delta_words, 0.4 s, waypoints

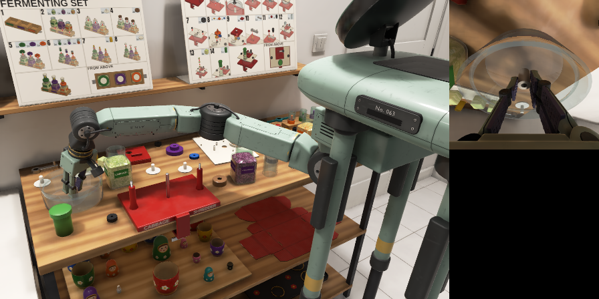R -436 588 913, -33 93 19, -49 0 -87, 22. Base. Camera 632, 1 44 90, 100 -3 0

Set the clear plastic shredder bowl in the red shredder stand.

R right 17 up 135 near 23 tipaway 1 ccw 5 tipleft 2 close 22
